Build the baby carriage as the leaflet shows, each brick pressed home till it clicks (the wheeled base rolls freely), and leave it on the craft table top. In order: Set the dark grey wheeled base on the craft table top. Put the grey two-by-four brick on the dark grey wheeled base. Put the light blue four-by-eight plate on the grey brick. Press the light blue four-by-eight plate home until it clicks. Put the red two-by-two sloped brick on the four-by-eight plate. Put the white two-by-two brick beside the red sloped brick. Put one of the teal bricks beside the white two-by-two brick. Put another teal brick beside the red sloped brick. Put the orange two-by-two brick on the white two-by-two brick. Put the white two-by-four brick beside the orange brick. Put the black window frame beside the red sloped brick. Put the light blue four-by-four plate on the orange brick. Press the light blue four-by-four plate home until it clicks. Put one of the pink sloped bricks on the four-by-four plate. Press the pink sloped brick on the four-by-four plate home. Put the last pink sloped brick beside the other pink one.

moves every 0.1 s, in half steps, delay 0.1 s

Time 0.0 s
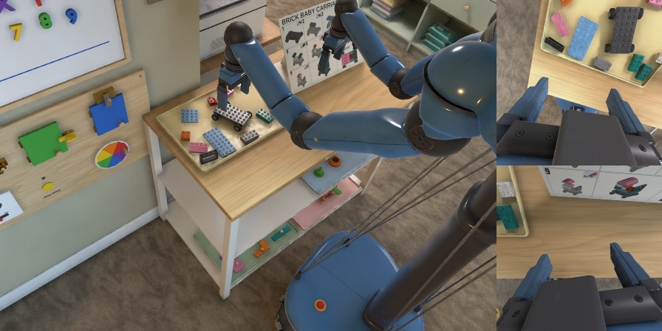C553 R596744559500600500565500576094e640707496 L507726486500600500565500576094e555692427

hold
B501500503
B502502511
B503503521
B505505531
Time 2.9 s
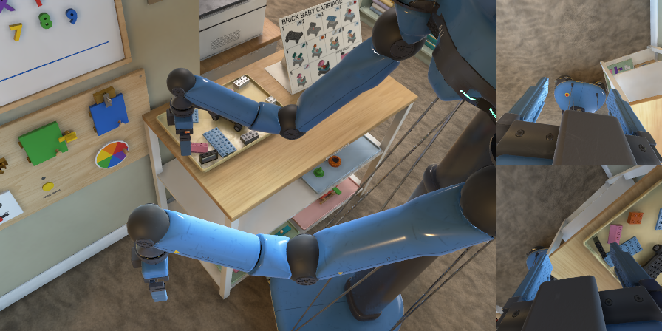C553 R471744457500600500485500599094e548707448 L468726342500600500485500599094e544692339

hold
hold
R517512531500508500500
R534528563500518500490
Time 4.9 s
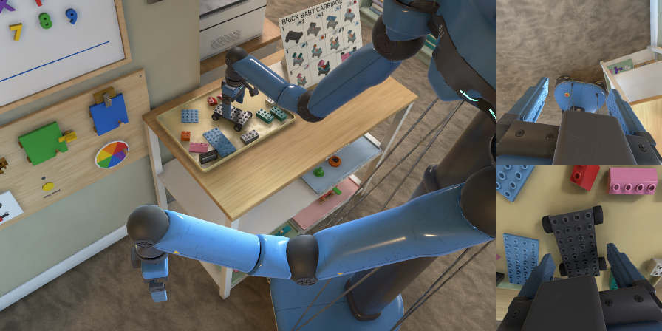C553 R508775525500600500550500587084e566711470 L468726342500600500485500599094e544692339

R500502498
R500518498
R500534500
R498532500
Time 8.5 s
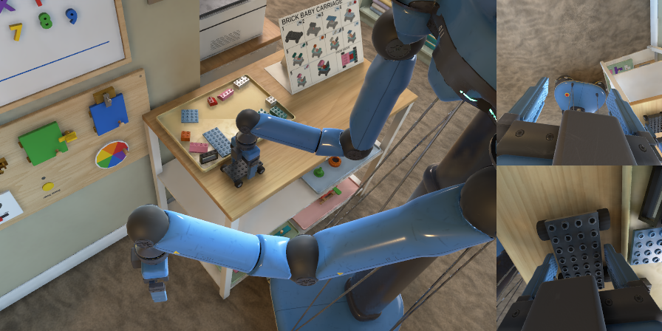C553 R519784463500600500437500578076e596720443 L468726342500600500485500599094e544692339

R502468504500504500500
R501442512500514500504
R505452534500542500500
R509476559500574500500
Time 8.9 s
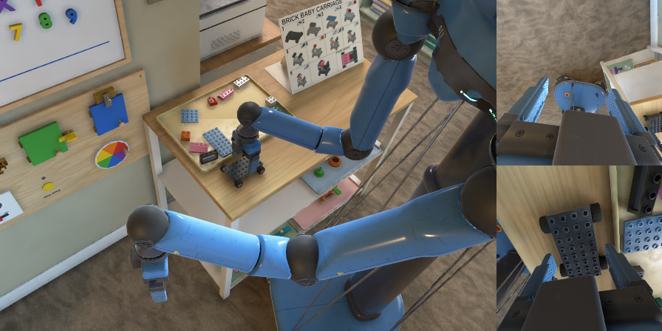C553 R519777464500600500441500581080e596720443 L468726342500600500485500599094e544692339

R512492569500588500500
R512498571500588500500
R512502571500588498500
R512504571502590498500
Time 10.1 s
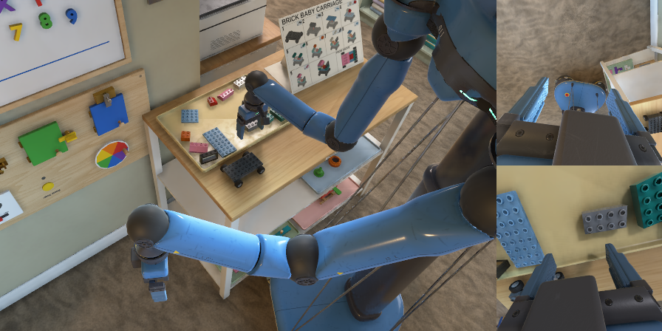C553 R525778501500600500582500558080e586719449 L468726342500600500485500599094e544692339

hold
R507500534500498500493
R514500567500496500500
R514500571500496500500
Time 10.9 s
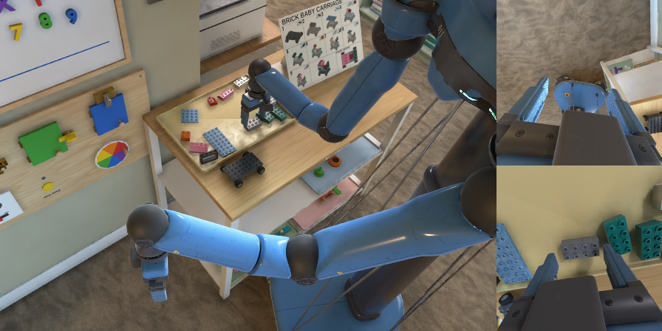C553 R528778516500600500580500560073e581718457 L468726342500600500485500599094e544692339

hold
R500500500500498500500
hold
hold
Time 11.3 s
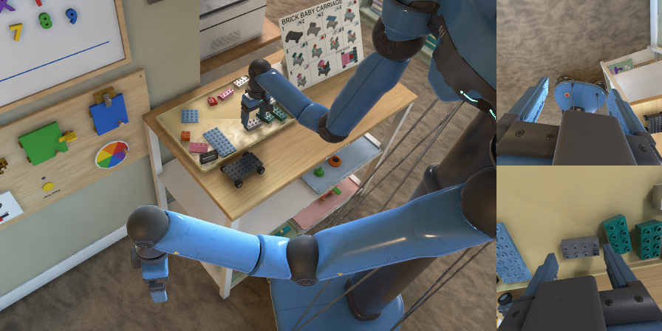C553 R528778516500600500580500561073e581718457 L468726342500600500485500599094e544692339

hold
hold
R500508500500506500500
R498518500500510500500
R500524500
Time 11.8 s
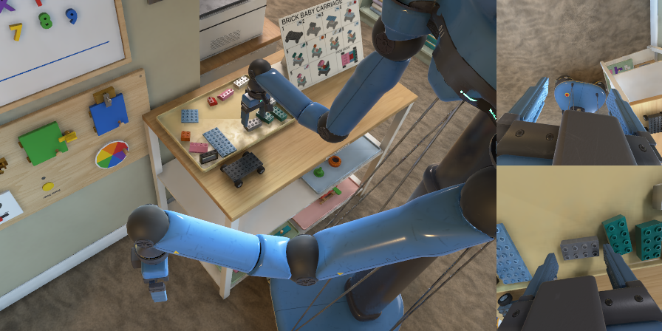C553 R528779516500600500580500560073e581718457 L468726342500600500485500599094e544692339

R500526500
R500522500
R500516500500500500460
R502508500500500500460
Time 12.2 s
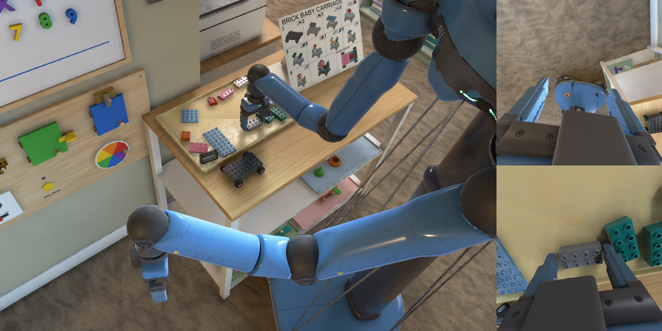C553 R527784516500600500582500557073e581718457 L468726342500600500485500599094e544692339

R500500500500500500460
R500500500500500500460
R500494500500500500490
R500466500500500500490
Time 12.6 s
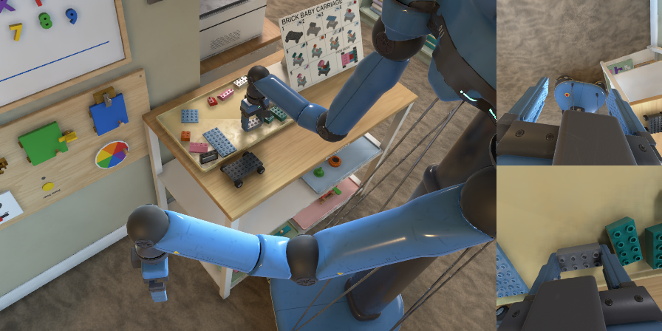C553 R528786516500600500582500557063e581718457 L468726342500600500485500599094e544692339

R499440494500500500490
R494442460500498500500
R487460421500496500500
R483480397500496500500
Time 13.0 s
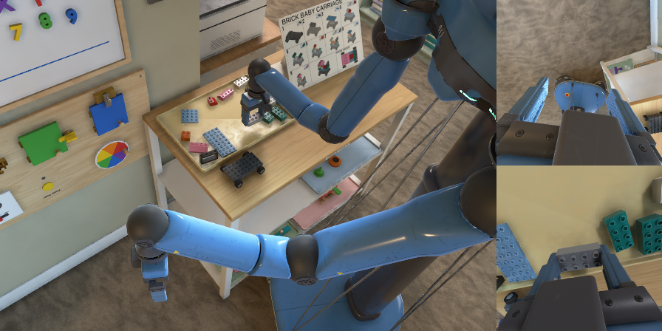C553 R527777515500600500582500557063e582718455 L468726342500600500485500599094e544692339

R480496387500496500500
R480506383498496500500
R482508385498496500500
R482508393498496500500
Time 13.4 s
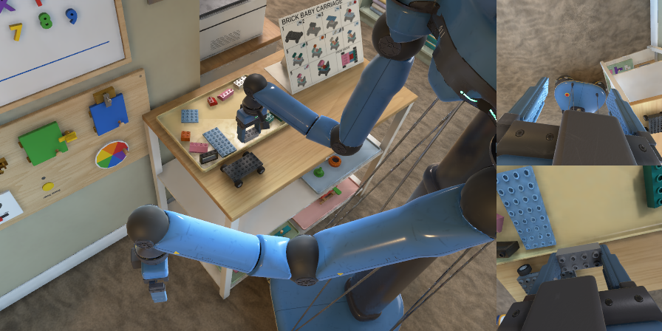C553 R523774489500600501580499560063e590720445 L468726342500600500485500599094e544692339

R483508403498496500500
R487506421498496500500
R491504441
R495504468
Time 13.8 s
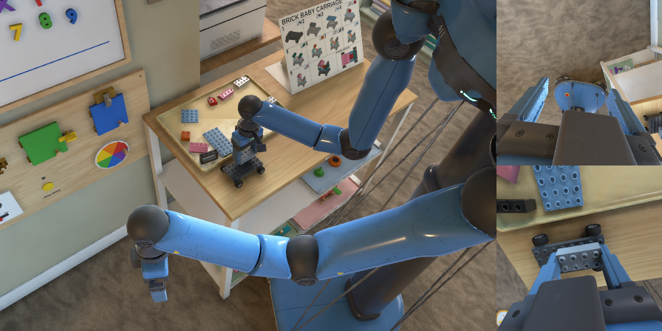C553 R520775468501600501578499562063e595720443 L468726342500600500485500599094e544692339

R497502490
hold
hold
R500504500
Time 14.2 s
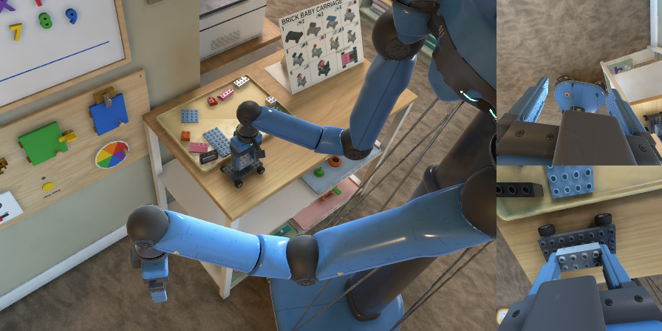C553 R519776464500600500578500562063e596720443 L468726342500600500485500599094e544692339

R500508498
R500508498
R500506500
R500504500
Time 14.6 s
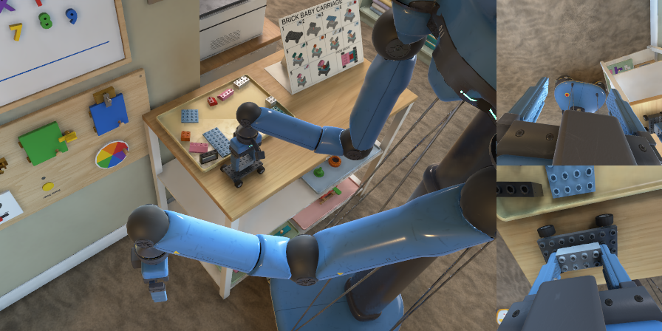C553 R519777463500600500578500563063e596720443 L468726342500600500485500599094e544692339

hold
hold
R502500500500498502500
hold
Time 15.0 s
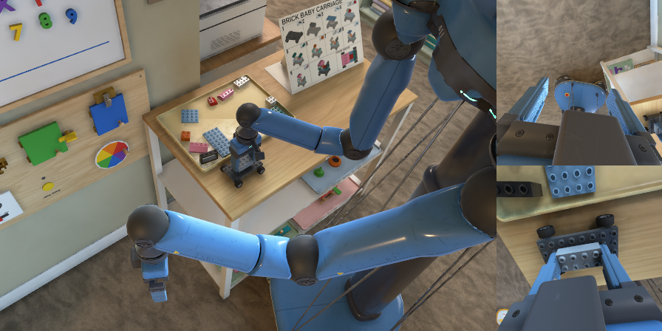C553 R519778464500600500578500563063e596720443 L468726342500600500485500599094e544692339

R500502500
R500504500
R500508500
R500512500
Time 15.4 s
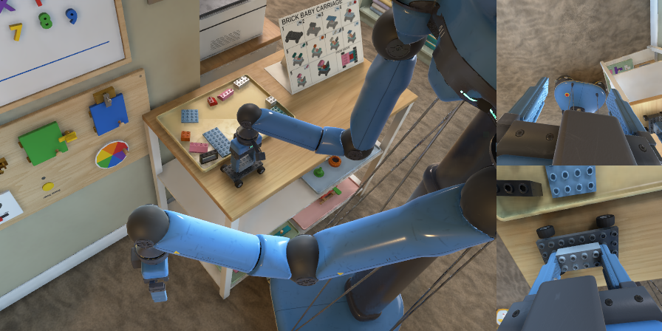C553 R519778463500600500578500563063e596720443 L468726342500600500485500599094e544692339

R502520500500500498500
R502530500
R502534502500500496500
R504534502
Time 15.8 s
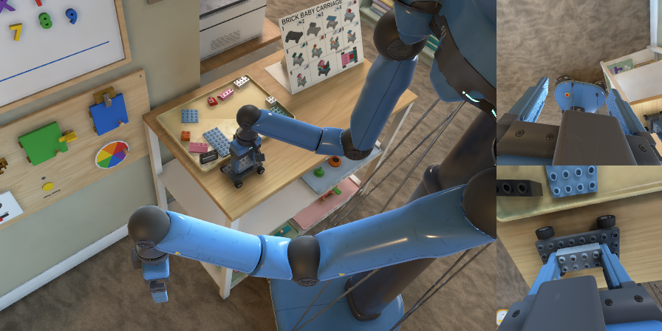C553 R518779463500600500578500563063e595720443 L469726341500600500485500599094e544692339

hold
hold
hold
R504518502500500498500
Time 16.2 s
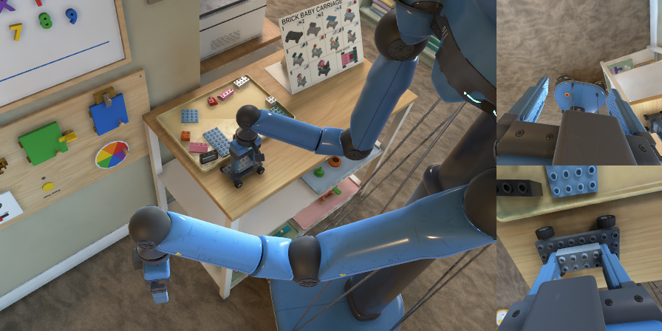C553 R518779463500600500578500563063e595720443 L469726341500600500485500599094e544692339

R504504502500500500513
R502502500
hold
hold
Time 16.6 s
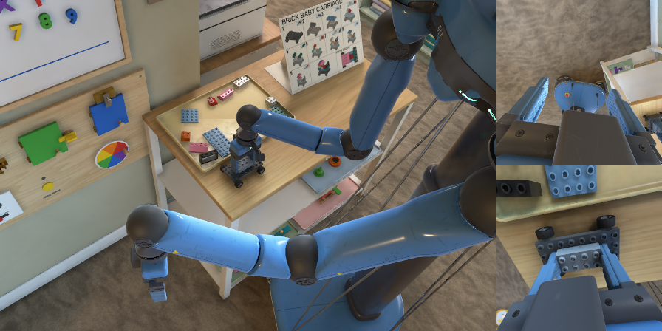C553 R519779463500600500578500563063e596720443 L468726342500600500485500599094e544692339

hold
hold
hold
hold
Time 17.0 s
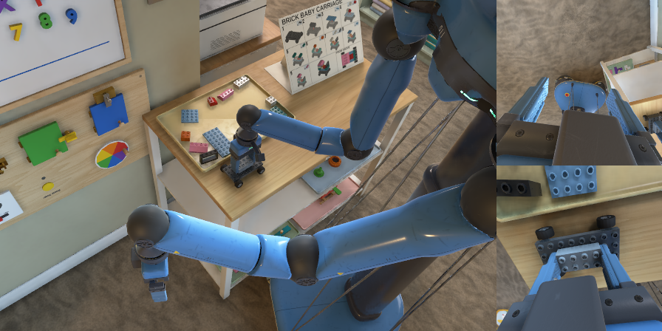C553 R519779463500600500578500563063e596720443 L468726342500600500485500599094e544692339

R502500500
hold
R500494502
R496466504
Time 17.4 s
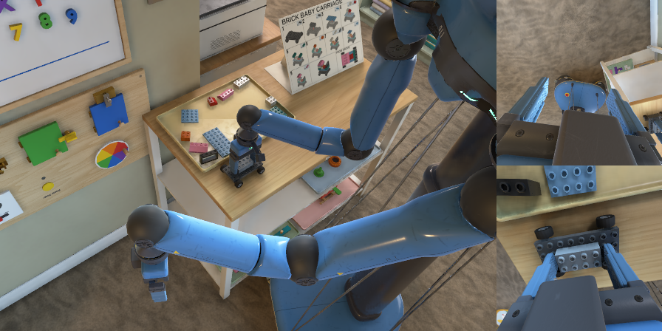C553 R519779463500600500578500563076e596720443 L468726342500600500485500599094e544692339

R489442515
R468460549500502500500
R447490583500504500500
R438508594500504500500
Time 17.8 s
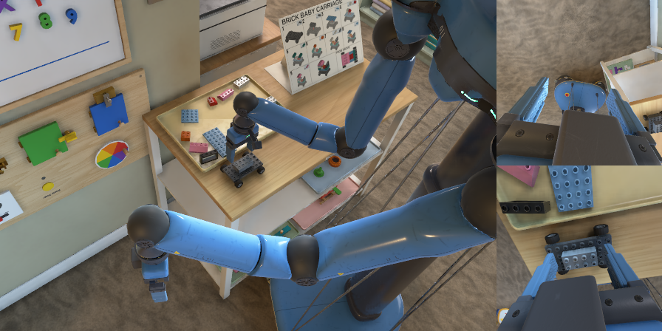C553 R516771468499600500578500563076e591720444 L468726342500600500485500599094e544692339

R442514588500504500500
R454512572500504500500
R469508553
R482504528
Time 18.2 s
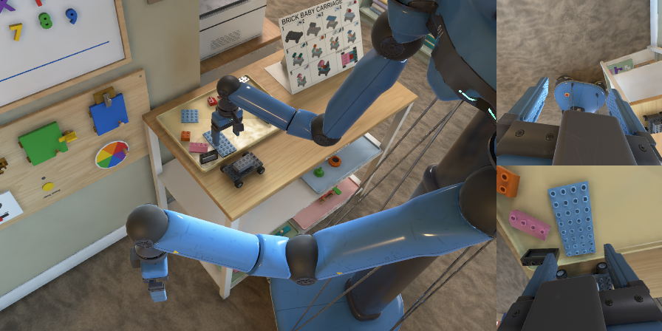C553 R503773487500600499580501560076e575717452 L468726342500600500485500599094e544692339

hold
hold
hold
R500524500
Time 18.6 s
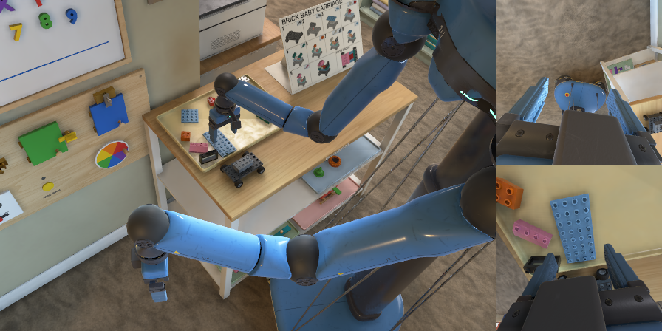C553 R501774491500600500580500560076e572717454 L468726342500600500485500599094e544692339

R500546500500502500500
R500548500
R500540500
R500532500
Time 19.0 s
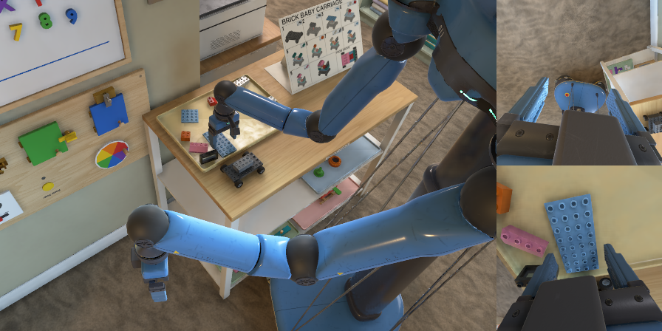C553 R501782491500600500580500559076e572716454 L468726342500600500485500599094e544692339

R500522500500500500460
R500510500500500500460
R500502500500500500460
hold
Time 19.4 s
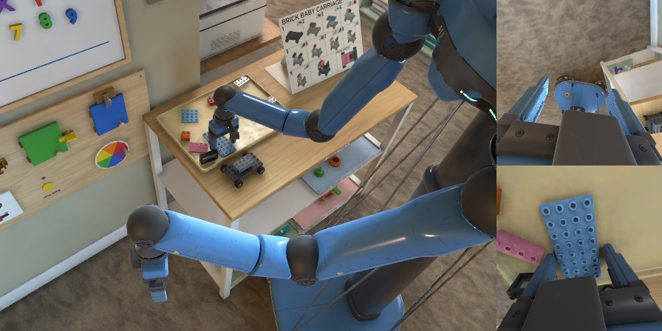C553 R501787491500600500580500559076e571716455 L468726342500600500485500599094e544692339

hold
R502500500500500500460
R502494500500500500490
R502468500500496500490
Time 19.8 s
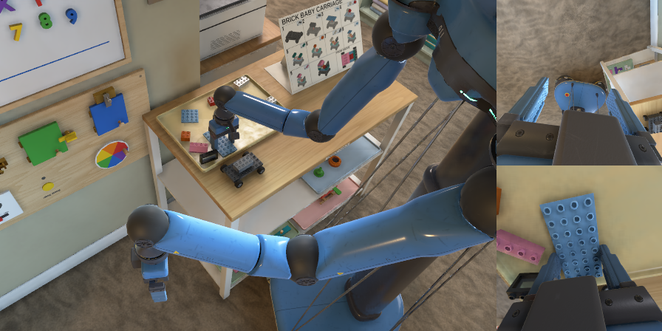C553 R501787491500600500580500559063e571716455 L468726342500600500485500599094e544692339

R506442499500488500490
R524444494500460500500
R543460486500430500500
R547474482500416500500
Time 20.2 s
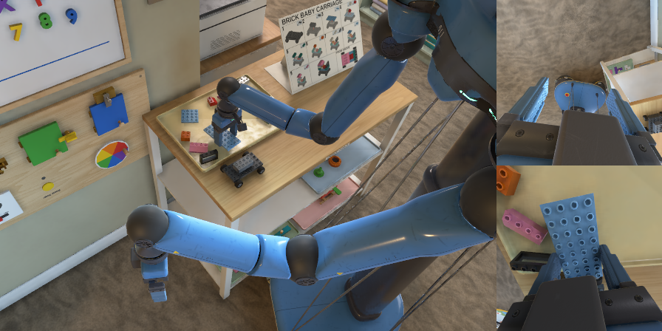C553 R504776490500600500565500576063e574717453 L468726342500600500485500599094e544692339

R542482476500414500500
R536486471500414500500
R529488467500414498500
R525490462500414498500
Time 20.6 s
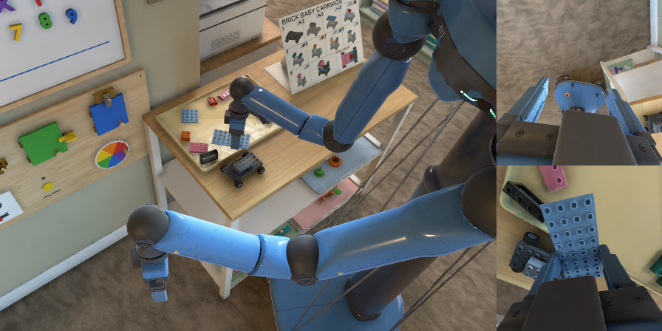C553 R513772484499600500505500600063e583719448 L468726342500600500485500599094e544692339

R518492456500414500500
R512500457500422500500
R509506461500434500500
R504506476500460500500
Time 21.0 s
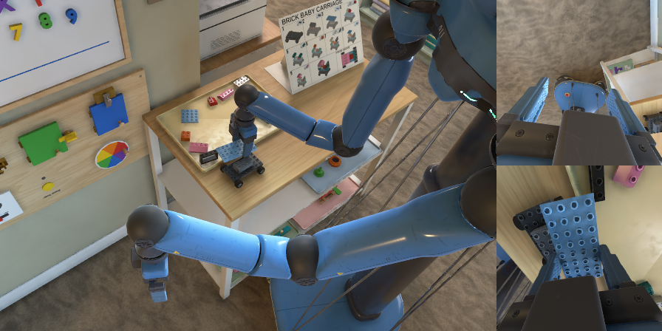C553 R516771476500600500452500587063e590720445 L468726342500600500485500599094e544692339

hold
hold
hold
hold
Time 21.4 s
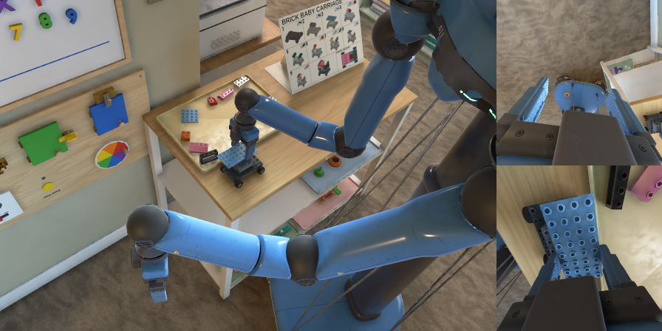C553 R517772473500600500437500578063e591720444 L468726342500600500485500599094e544692339

R513502483
R525504468
R527504467
R520502476498502500500
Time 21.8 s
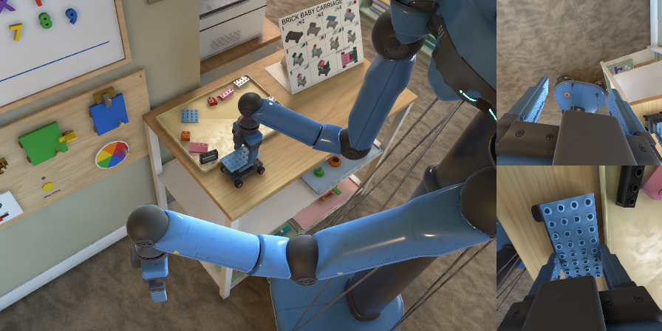C553 R519773470500600500437500578063e595720443 L468726342500600500485500599094e544692339

R511504487
R504508496
hold
hold
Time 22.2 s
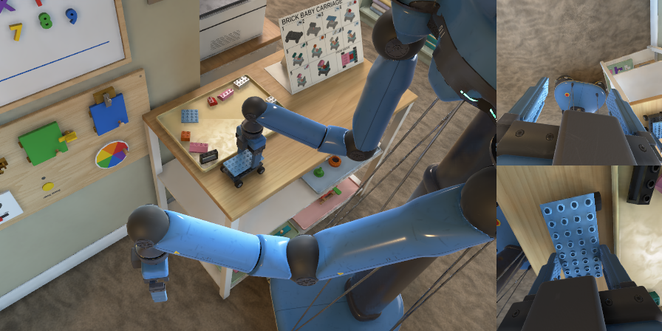C553 R522774466500600500438500578063e598720442 L468726342500600500485500599094e544692339

hold
hold
hold
R500500500
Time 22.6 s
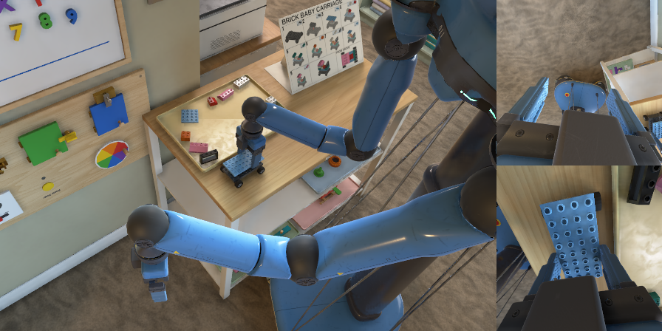C553 R522774466500600499438500578063e598720442 L468726342500600500485500599094e544692339

R500502500
R500504500
R500504500
R500506500
R500510500502500500500
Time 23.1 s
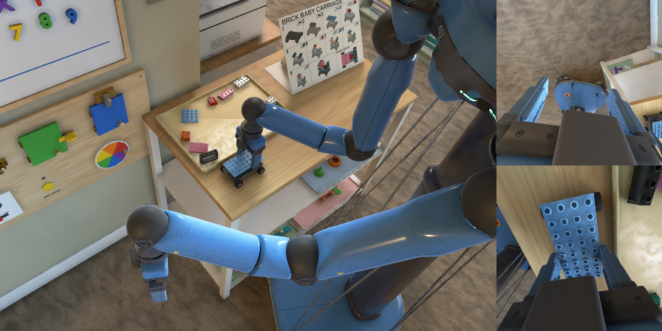C553 R522774466500600499438501578063e598719442 L468726342500600500485500599094e544692339

R502512500
hold
R502514502
hold
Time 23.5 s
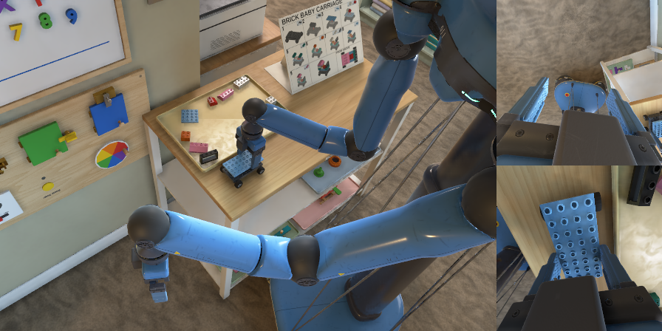C553 R522775466499600500438499578063e598719442 L469726342500600500485500599094e544692339

hold
R502506500
R502502500500500498513
hold
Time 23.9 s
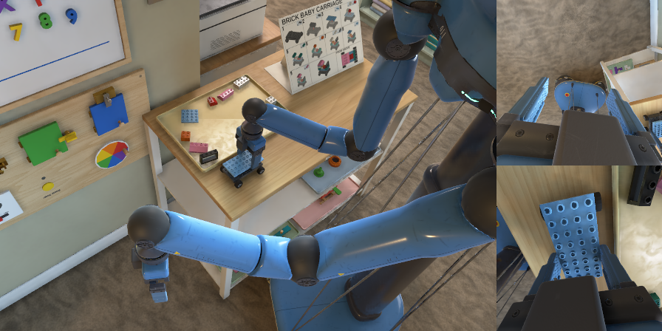C553 R522775466499600500438500578063e598720442 L469726342500600500485500599094e544692339

hold
hold
R500494500
R500484500
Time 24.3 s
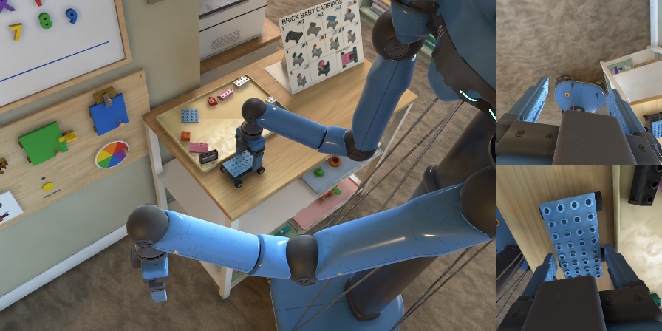C553 R522775466500600500437500578076e598720442 L468726342500600500485500599094e544692339

R500476502
R500482502
hold
hold
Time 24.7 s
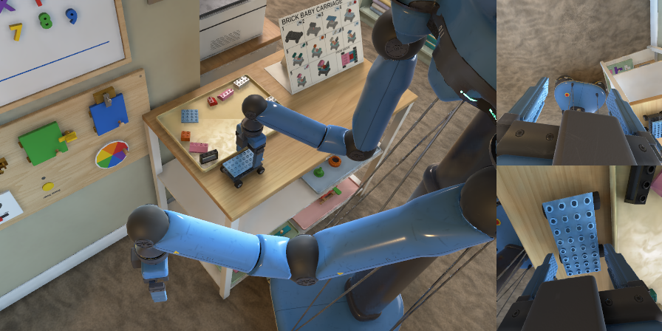C553 R522771466500600500437500578076e598720442 L468726342500600500485500599094e544692339

R502500498500500500462
hold
hold
hold
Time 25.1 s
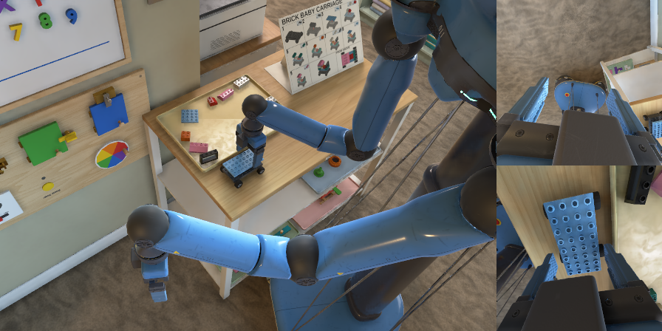C553 R522771466500600500437500578071e598720442 L468726342500600500485500599094e544692339

hold
hold
R498500498
R487500489
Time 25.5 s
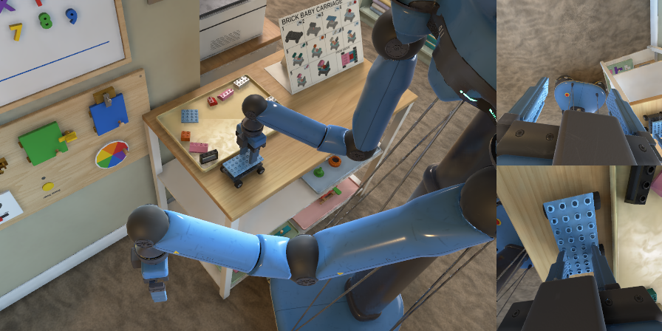C553 R522771466500600500438500578038e598720442 L468726342500600500485500599094e544692339

R476504482
R481510486
R493516495
R500518500
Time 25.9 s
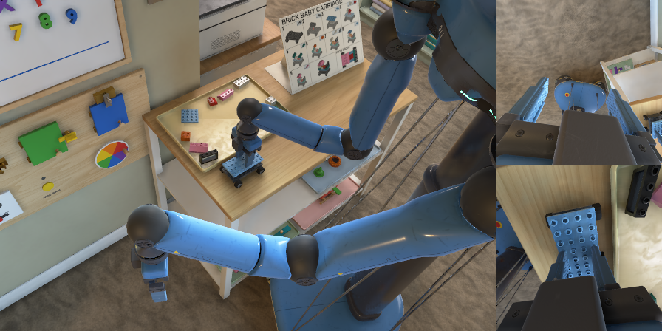C553 R518772463500600500438500578038e596720443 L468726342500600500485500599094e544692339

R504522502500500498500
R504528502500500496500
R502528502
R504528502500500496500
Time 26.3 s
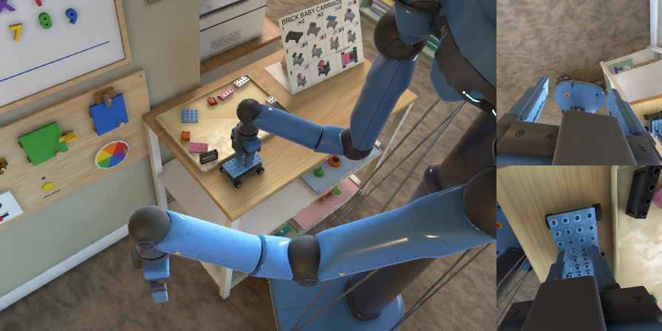C553 R518773463500600500438500578038e595720443 L469726342500600500485500599094e544692339

hold
hold
R504516502500500498500
R501502506500500500500
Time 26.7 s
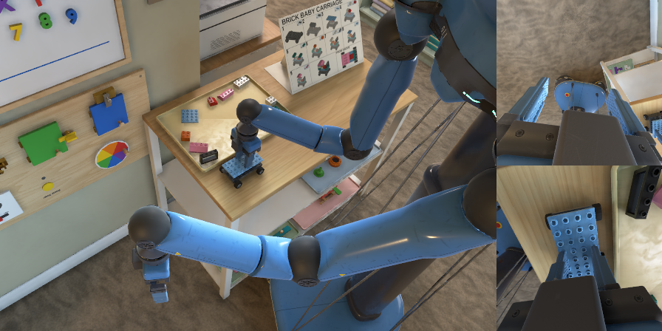C553 R518773463500600500438500578038e595720443 L469726341500600500485500599094e544692339

R492486527500502500500
R483474554500504500510
R473470579500508500500
R466474597500510500500
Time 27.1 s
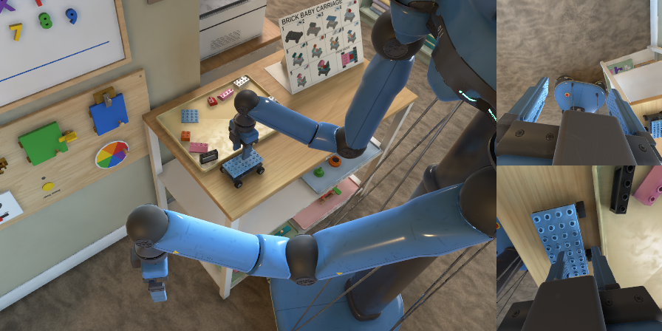C553 R516770471500600500439500580038e592720444 L468726342500600500485500599094e544692339

R463480606502510500500
R461482608502510500500
R461484608500510500500
R461484608500510500500
